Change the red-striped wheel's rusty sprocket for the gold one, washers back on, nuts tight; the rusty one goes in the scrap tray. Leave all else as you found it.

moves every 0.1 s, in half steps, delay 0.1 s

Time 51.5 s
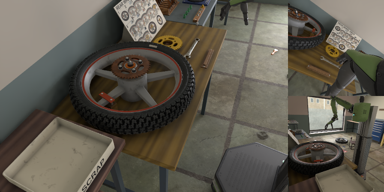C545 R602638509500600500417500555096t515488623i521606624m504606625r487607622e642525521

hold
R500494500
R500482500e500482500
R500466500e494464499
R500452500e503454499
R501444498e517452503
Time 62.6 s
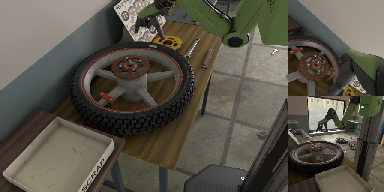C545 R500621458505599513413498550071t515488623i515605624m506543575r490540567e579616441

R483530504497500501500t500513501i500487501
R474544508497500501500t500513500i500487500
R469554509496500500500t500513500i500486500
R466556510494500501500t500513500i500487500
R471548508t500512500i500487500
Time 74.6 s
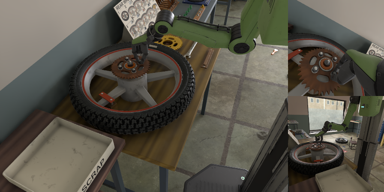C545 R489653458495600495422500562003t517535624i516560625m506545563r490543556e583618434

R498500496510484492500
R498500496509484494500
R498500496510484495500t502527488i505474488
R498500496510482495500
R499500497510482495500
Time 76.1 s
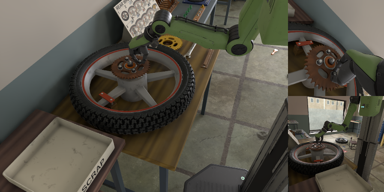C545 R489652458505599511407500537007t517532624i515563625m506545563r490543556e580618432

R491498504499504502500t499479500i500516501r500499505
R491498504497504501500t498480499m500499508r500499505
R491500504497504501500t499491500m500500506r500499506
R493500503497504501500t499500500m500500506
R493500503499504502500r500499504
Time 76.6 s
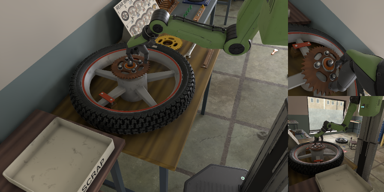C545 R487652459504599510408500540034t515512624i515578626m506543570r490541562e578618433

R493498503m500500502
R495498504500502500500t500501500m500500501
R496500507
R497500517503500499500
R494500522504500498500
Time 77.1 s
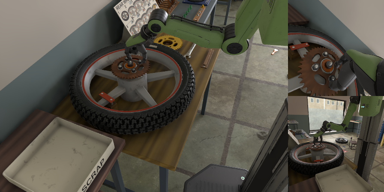C545 R485652460504600509409500542032t515514624i515579626m506543574r490540566e577618433

R487500520
R479500515t500502500i499503500
R471500508
R472500499t501503500i499505500
R473500490498500503500t502505500
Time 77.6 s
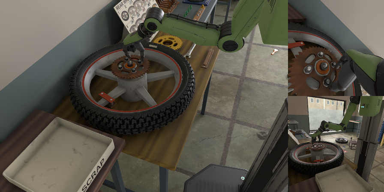C545 R482652465505599510409500542033t512511624i514576625m506543574r490540566e572616435

R478500482496500502500t505505500i501505499
R490500475496500502500t507505500
R502500473496500502500t507501501i501499500
R514500478496500502500t504498501i500498501
R521498485t501497501i500497501
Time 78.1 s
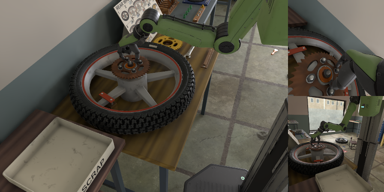C545 R479652460503600507409500542028t517519624i515581625m506543574r490540566e571617433

R525500490t499496500
R528502496501500498500t498497500i500496500
R529502506504500498500t497498499i499495499
R526500519506502499500i499496499
R519500530507502497500
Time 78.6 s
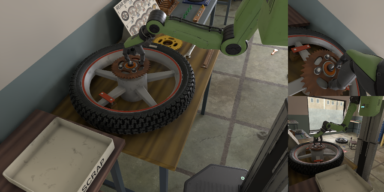C545 R484652458503600508409500542031t516515625i516579626m506543574r490540566e576618432

R502498534507500497500i500501500
R485498535507500497500
R479502527504500498500
R489508514
R500510504
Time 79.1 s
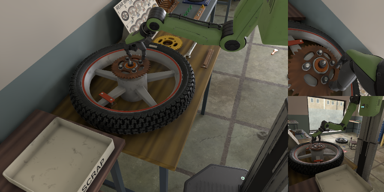C545 R484653467506599513409500542031t515515624i515578625m506543574r490540566e575616437

hold
Rt500500501
hold
hold
R498502492
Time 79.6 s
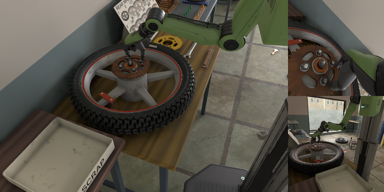C545 R484653467506599513409500542031t515515624i515578625m506543574r490540566e575616437

R494498487497500501500
R484496488496500502500
R476498492
R477498491496500502500
R481498486496500502500
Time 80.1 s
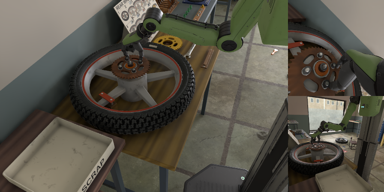C545 R481653465505599511409500542033t512513625i515578625m506543574r490540566e571616435

R488500481496500502500t504502500i501500501
R496500476496500502500t506501500
R507500474496500502500t507498500
R518500478t507496500
R526500488t504494500
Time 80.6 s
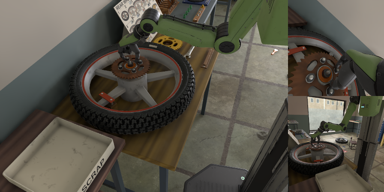C545 R478652461503600508409500542027t515520624i515580626m506543574r490540566e571617433

R529502495t501492500i500496499
R527502505501502498500t498494500
R522502514504502498500t497498500i499496499
R514500523t496500500
R505500526504500498500t497502500i497501500
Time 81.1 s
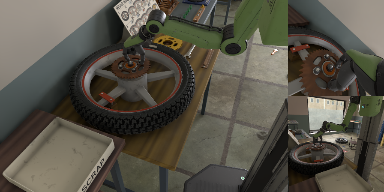C545 R484652459503600508409500542032t518513624i517576625m506543574r490540566e576618433

R494500525504500498500
R483500520i498504500
R477500511t499503500i499504500
R474500505t500504501i500506501
R473500495497500501500t501506501i500507501
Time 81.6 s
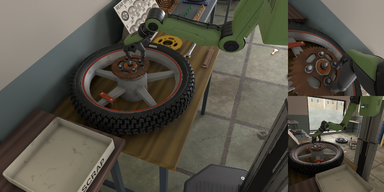C545 R483652464505599511409500542032t514511624i514574625m506543574r490540566e574617436

R477500488496500502500i501507501
R484500481496500502500t505507500
R494500475496500502500t508504500i502501500
R508498476496500502500t508500500i501498500
R518500483t505497500i500497500
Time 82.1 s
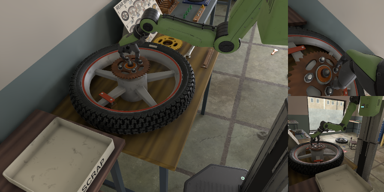C545 R478652461503600508409500542027t514520624i515582626m506543574r490540566e570616434

R524500491t502496500i500496500
R525502497t500494500
R526502504502500497500t497492500i499494499
R525502513504500498500t496493500i499493499
R517502522504502498500t495495500i498493499
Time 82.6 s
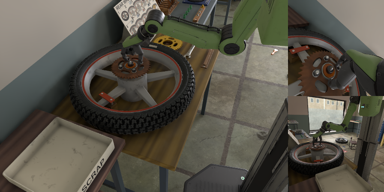C545 R482652458503600508409499542031t520517624i517582626m506543574r490540566e575618432

R508502529504502498500t496497500
R495500527t496499500i498502500
R483500520503500499500t498501500i499503500
R476500509t499502500i499505500
R476500501498500499500t501503500i500505500
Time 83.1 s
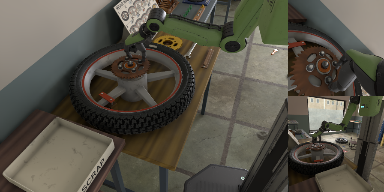C545 R483652464504599511409499542033t513511624i514575625m506543574r490540566e574617436

R477498495497500501500t502504500i500506501
R477498488496500502500t504506500i501506501
R482498480496500502500i501505501
R491498473496500502500t509506501
R504500474496500502500t510502501i501499500
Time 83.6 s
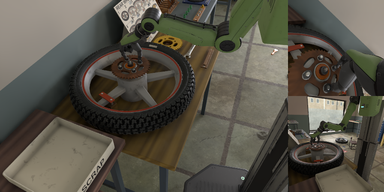C545 R479652463504600509409500542032t509516624i514582625m506543574r490540566e570616434

R517502480t508498501i500497500
R525502490t504496501
R524500499t499496500i500496500
R524502508501500498500t496495500i500495500
R522502514504502498500i499493499
